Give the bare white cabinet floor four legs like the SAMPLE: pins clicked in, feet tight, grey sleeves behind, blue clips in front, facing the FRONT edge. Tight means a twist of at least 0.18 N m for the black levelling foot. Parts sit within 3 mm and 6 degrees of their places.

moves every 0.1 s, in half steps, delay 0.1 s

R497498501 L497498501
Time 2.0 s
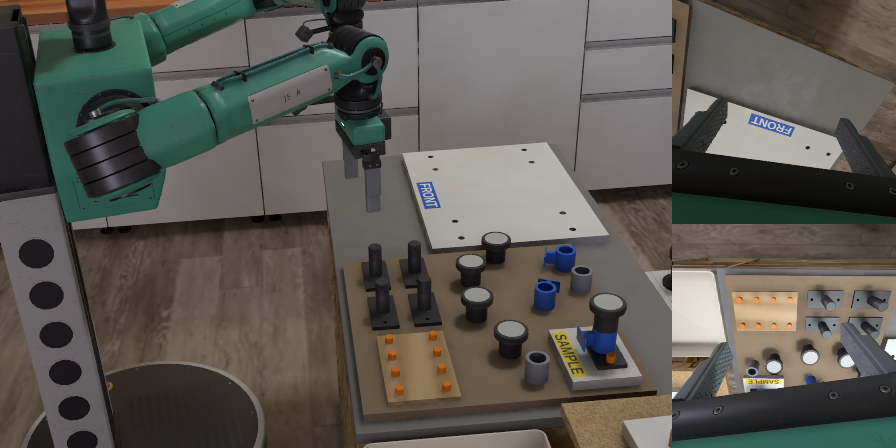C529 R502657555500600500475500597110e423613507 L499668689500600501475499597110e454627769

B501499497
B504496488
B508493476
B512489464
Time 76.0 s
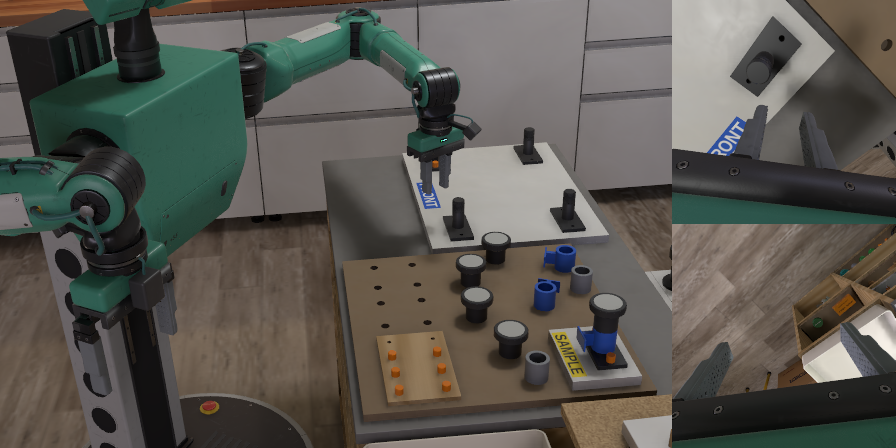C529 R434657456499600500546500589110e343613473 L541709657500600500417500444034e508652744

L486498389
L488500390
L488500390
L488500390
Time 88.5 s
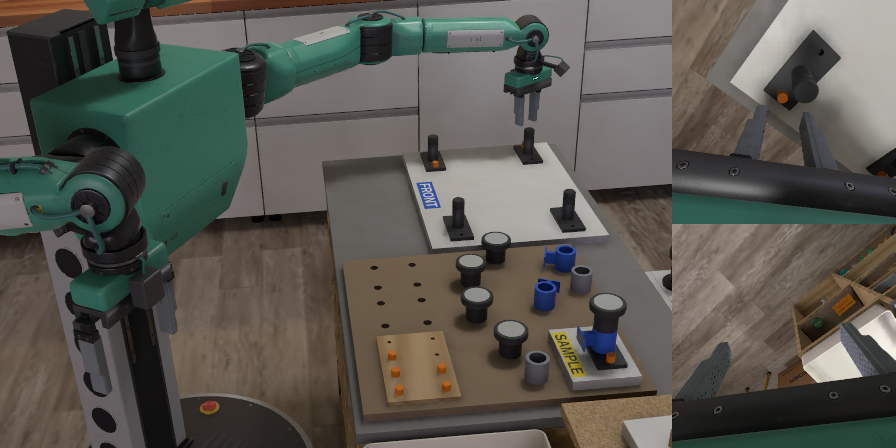C529 R434657456499600500546500589110e343613473 L604710751500600500417500445034e512653740

L491388483
L486390476
L479404459
L472422439e487482507
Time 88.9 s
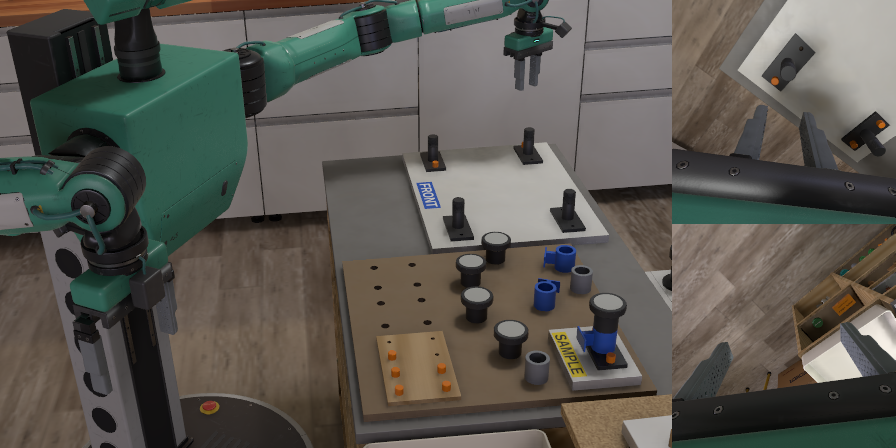C529 R434657456499600500546500589110e343613473 L602686746500600500417500444034e510649742

L462456417
L453484403
L449500398
L450500397
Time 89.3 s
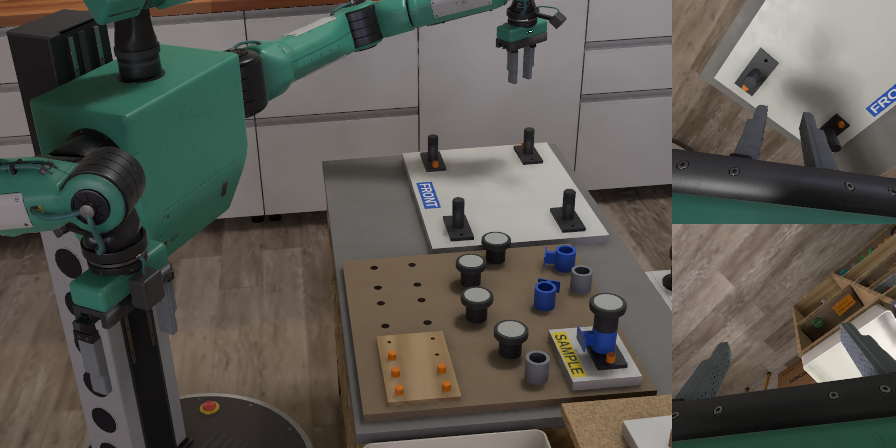C529 R434657456499600500546500589110e343613473 L594678728500600501417501444034e506647745

L451500395
L451500395
L450502397
L450502397
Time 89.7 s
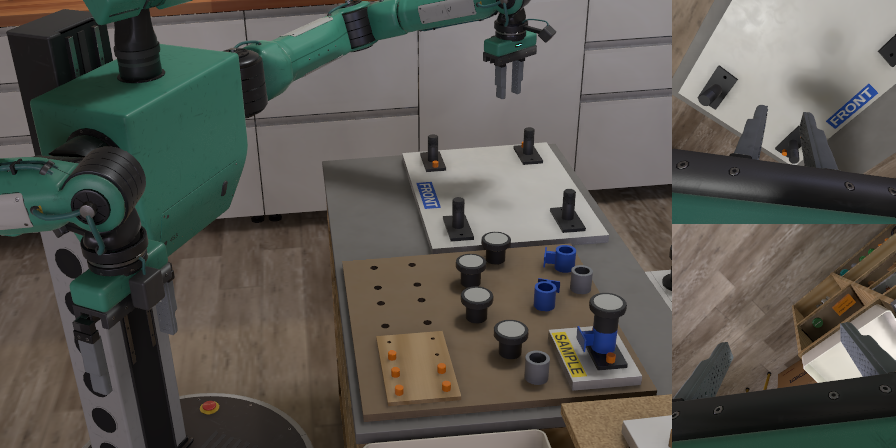C529 R434657456499600500546500589110e343613473 L584678706501600501417501444034e504648747

L451500395
L451500395496500503500
L451502395e524494477
L451502395e531492474
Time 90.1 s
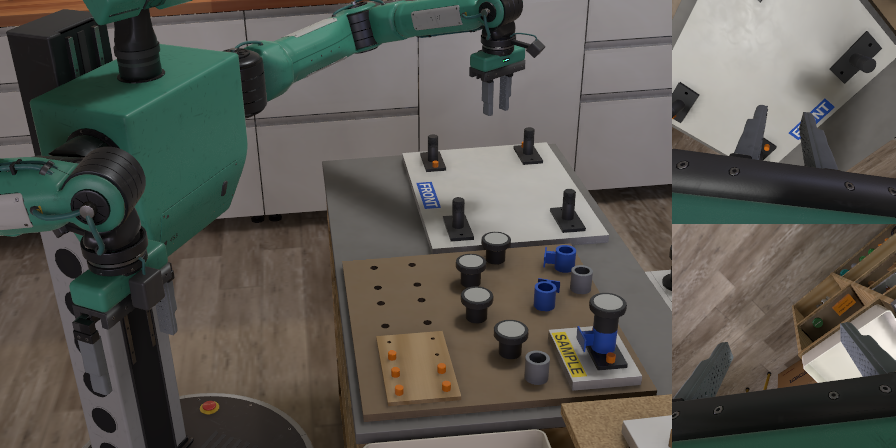C529 R434657456499600500546500589110e343613473 L574678683500600500417500444034e507648745

L450498397e536494468
L450500397
L451498399
L451500399
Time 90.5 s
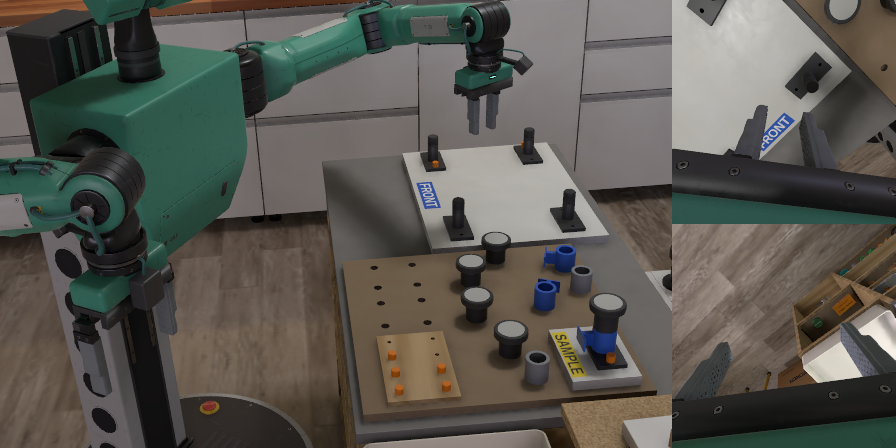C529 R434657456499600500546500589110e343613473 L563679661500600500417500444034e514647738

L451500399
L451502399e548490438
L451504399e549488433
L452504400
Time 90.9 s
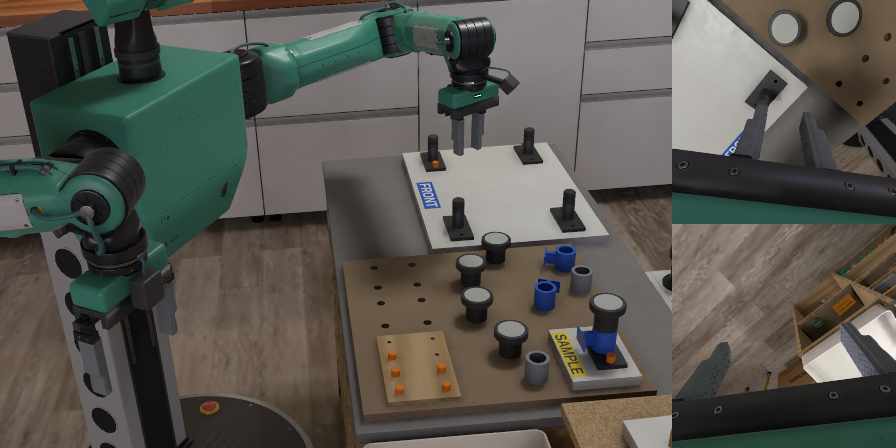C529 R434657456499600500546500589110e343614473 L553679638500600500417500444034e524646727

L452506400
L452512400
L452512400
L452516400
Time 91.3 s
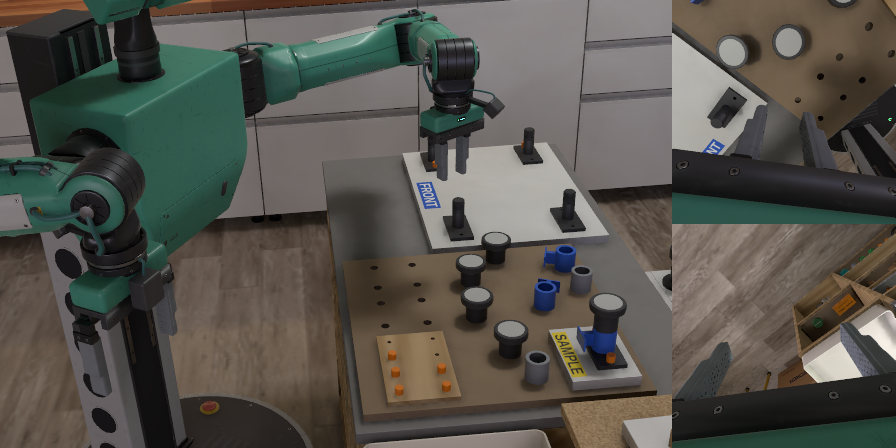C529 R434657456499600500546500589110e343613473 L543681616500600500417500444034e535645709

L451518402
L453520403e527498403
L453524403
L454528406
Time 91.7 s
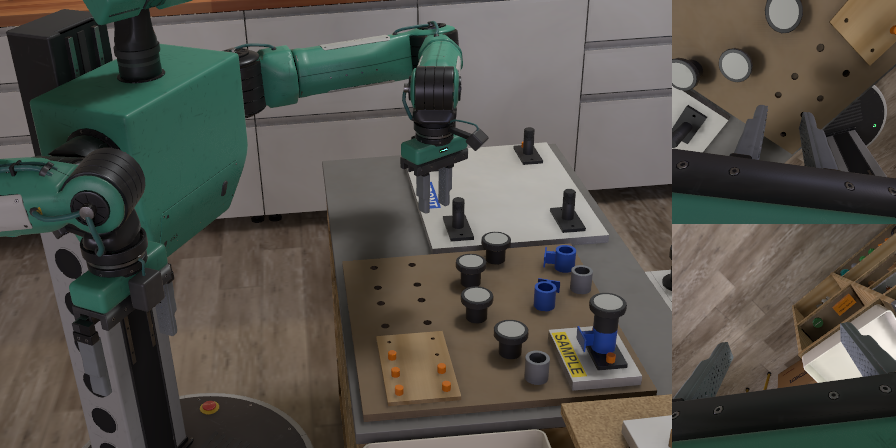C529 R434657456499600500546500589110e343613473 L533685594500600500417501444034e542645688

L454532406499500502500
L456536407
L457542409
L456548414
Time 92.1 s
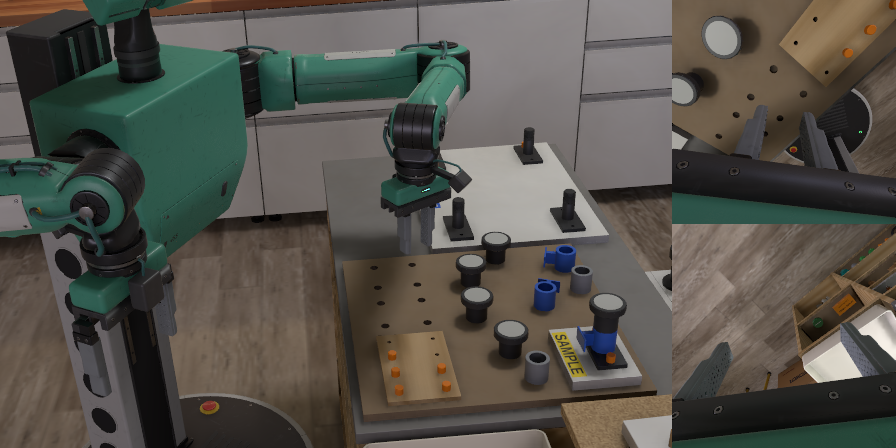C529 R434657456499600500546500589110e343613473 L523693572500600501417500444034e544648665

L459556418
L464564425
L470570440
L477570455
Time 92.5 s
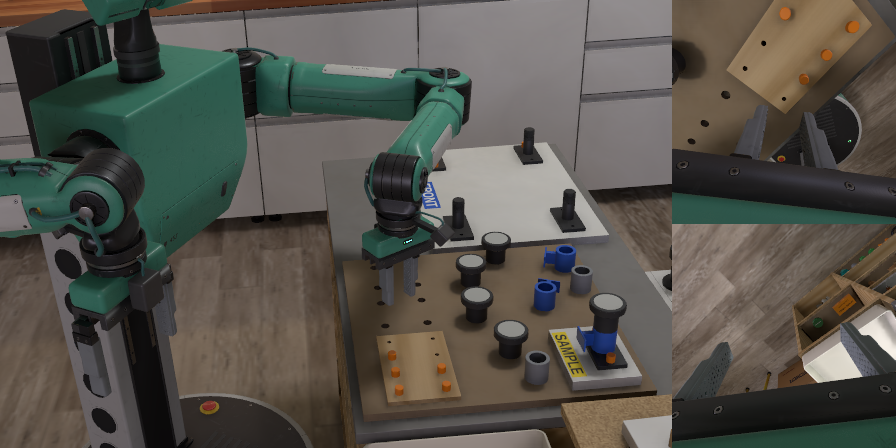C529 R434657456500600500546500589110e343613473 L515707554500600501417500444034e542654645

L487560474
L492546489
L497522498
L499506502
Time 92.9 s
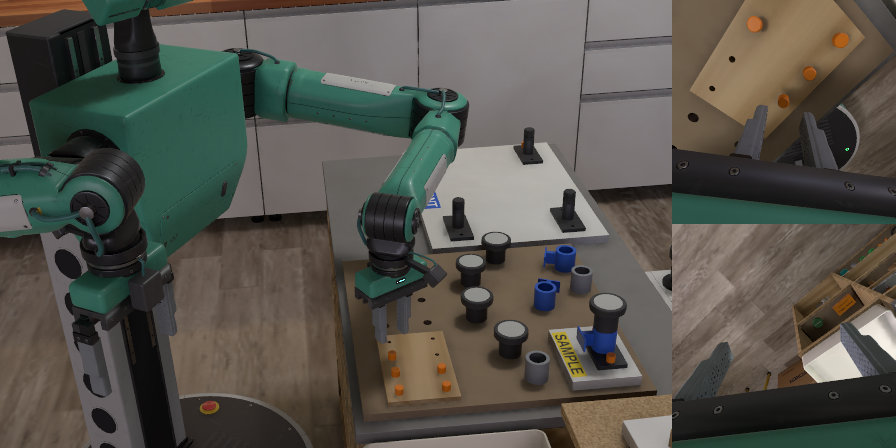C529 R434657456500600500546500589110e343613473 L512719549500600500417500444034e540661638

hold
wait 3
L500498504
L502498505
hold
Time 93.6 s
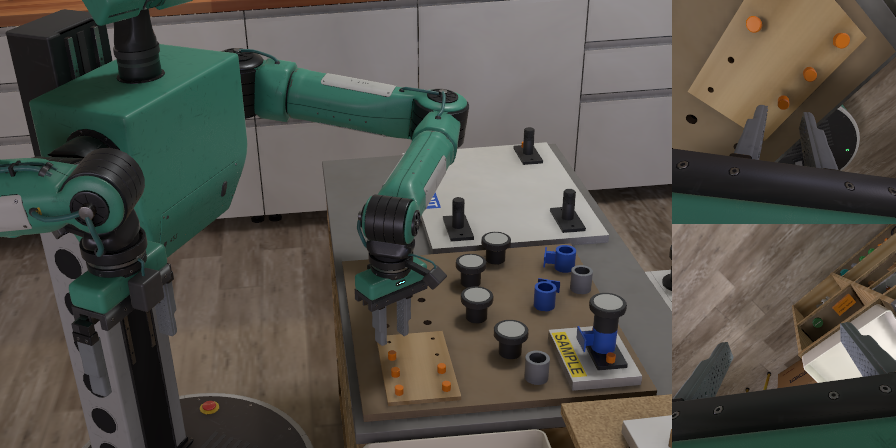C529 R434657456500600500546500589110e343613473 L513719549500600500417500444034e540662638

hold
hold
L496512503
L495528502
L497536501
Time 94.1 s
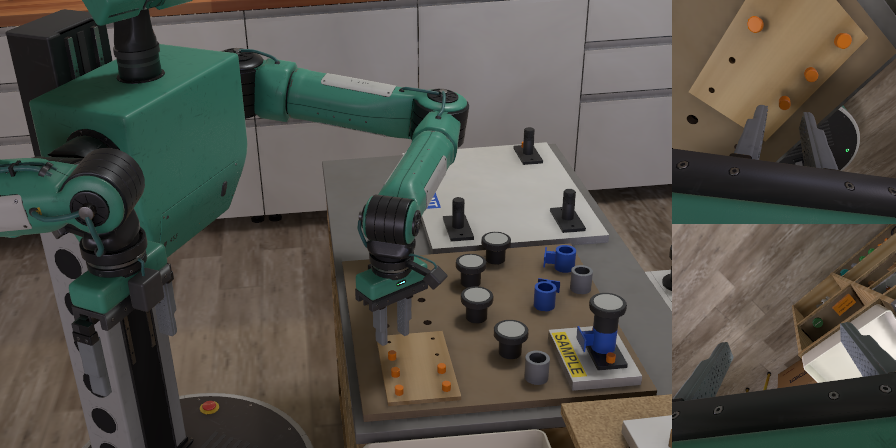C529 R434657456500600500546500589110e343613473 L513720549500600500417500444034e540662639

L499534502
L498528503
L498518503
L499508502
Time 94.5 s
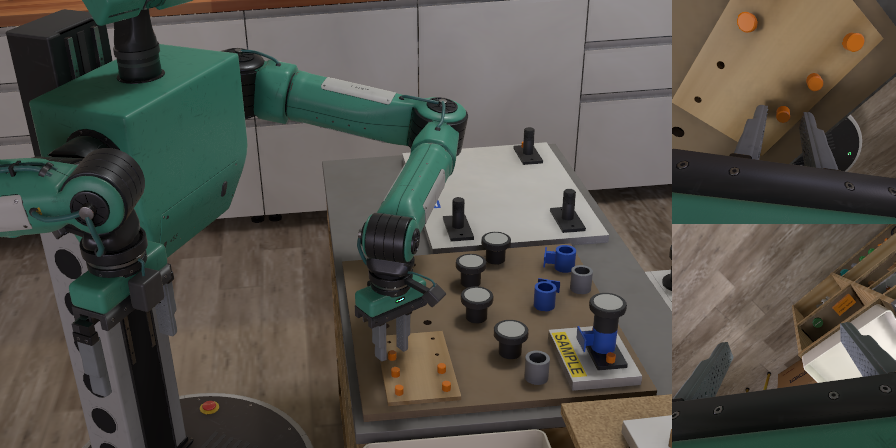C529 R434657456500600500546500589110e343613473 L512728549500600500417500444034e539666638

hold
hold
L499498502500500500467
hold
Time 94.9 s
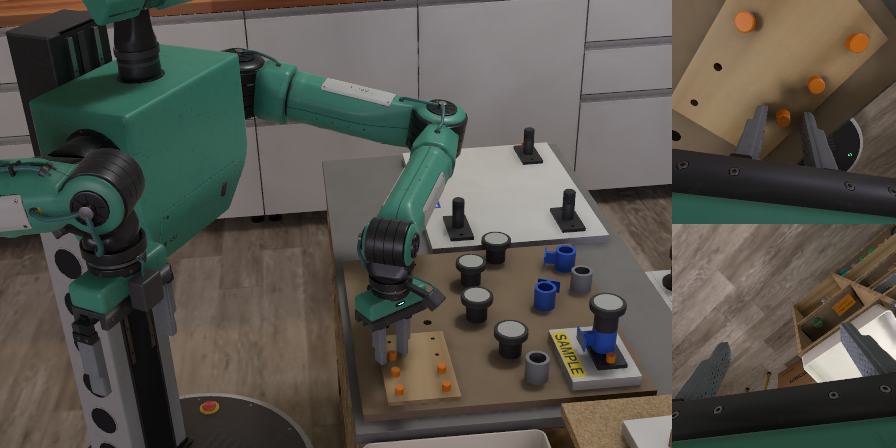C529 R434657456500600500546500589110e343613473 L512729549500600500417500444034e539667638

hold
hold
L498494503
L498476503
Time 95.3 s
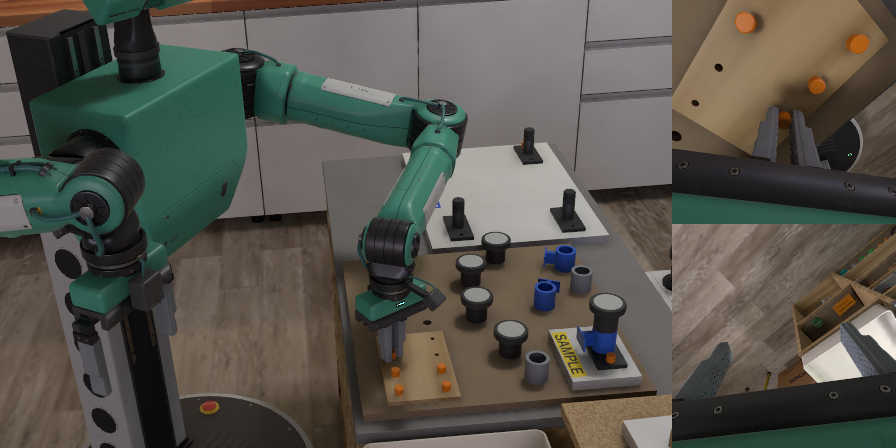C529 R434657456500600500546500589110e343613473 L512729549500600500417500444013e539667638

L501454507
L515442531
L530442560
L542454585e521468585
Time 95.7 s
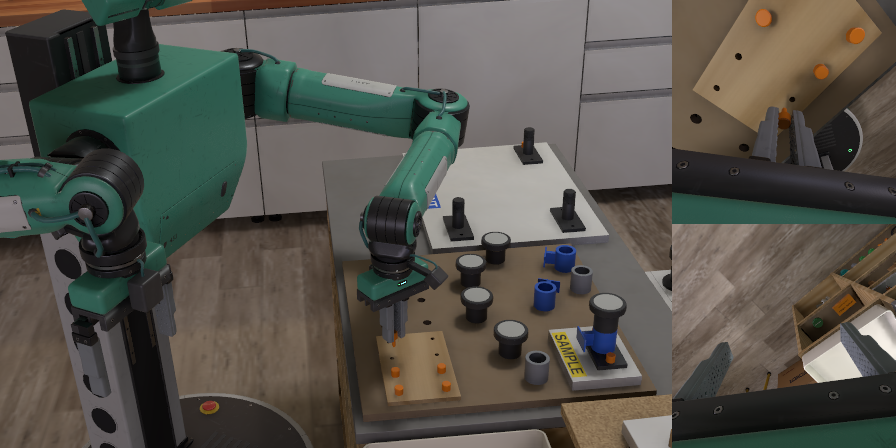C529 R434657456500600500546500589110e343613473 L514719553500600500417500444013e540663641

L547466597
L549474601
L549478601
L550482599
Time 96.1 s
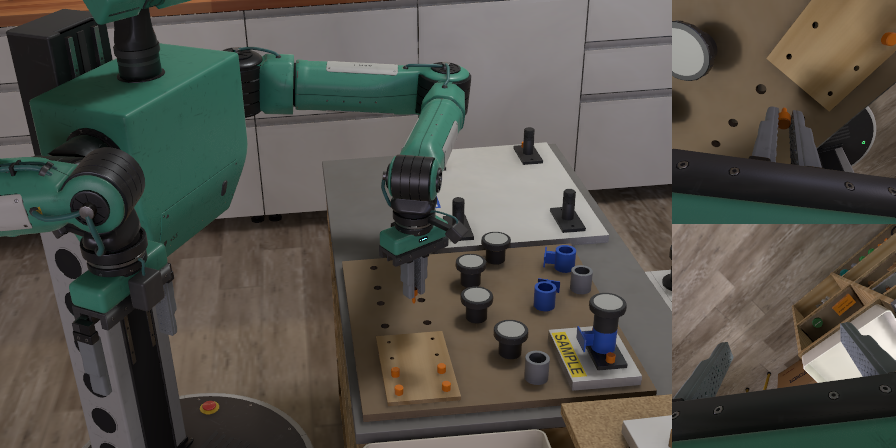C529 R434657456500600500546500589110e343613473 L525712574500600500417500444013e544657662

L549486601
L551488602
L551488602
L550490603
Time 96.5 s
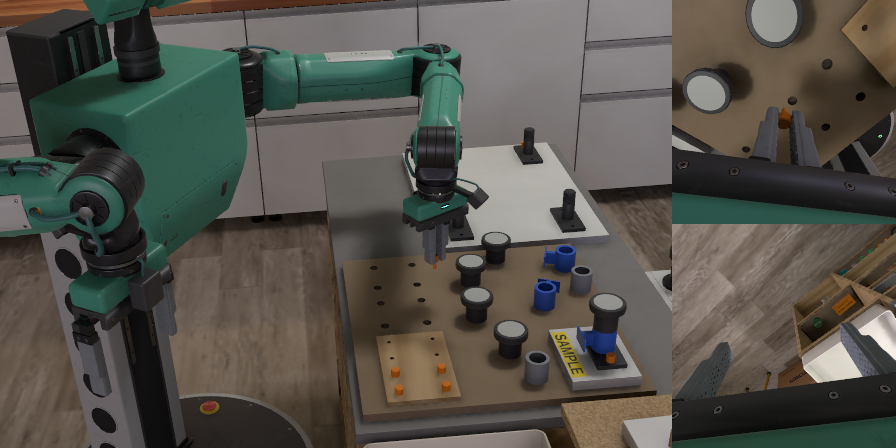C529 R434657456500600500546500589110e343613473 L536709596500600500417500444013e542655686

L550492603e469488597
L551494602e466484591
L551494602
L551494602
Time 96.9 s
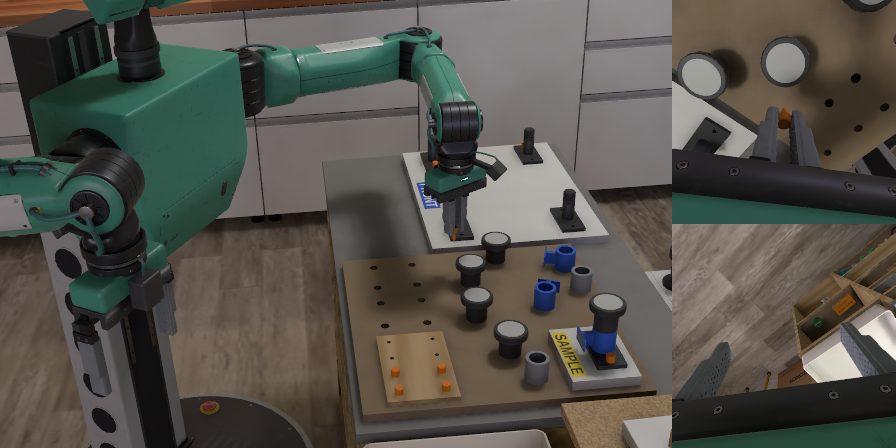C529 R434657456500600500546500589110e343613473 L547708618499600500417500444013e535653708

L551496602
L549498601499500497500
L549498601
L551498602
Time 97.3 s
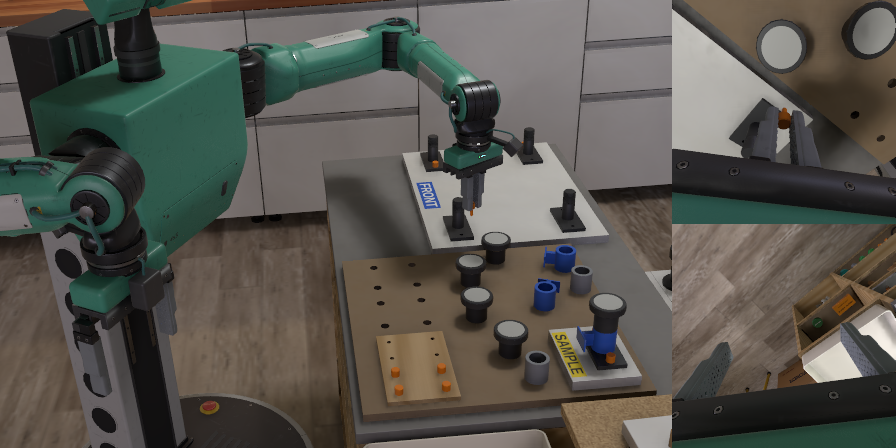C529 R434657456500600500546500589110e343613473 L558707640500600500417500445013e525652725

L551500602
L551500602
L551500602
L551502602
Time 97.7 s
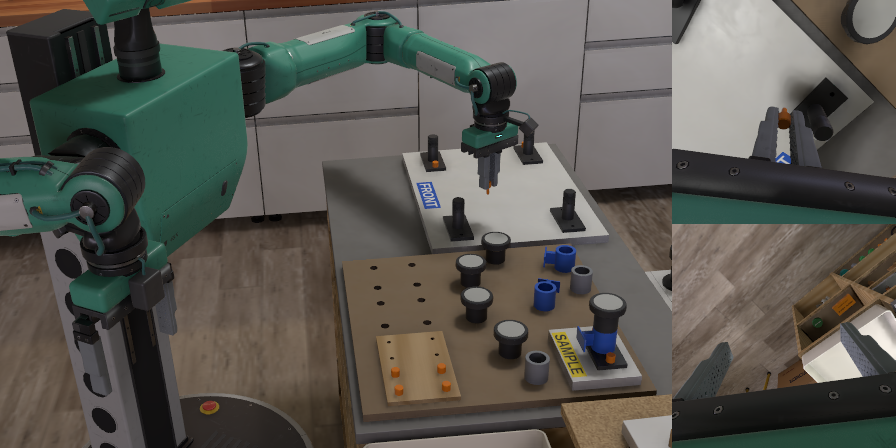C529 R434657456500600500546500589110e343613473 L569708662500600499417500445013e515652737

L549502601
L549504601
L549504601
L549504601
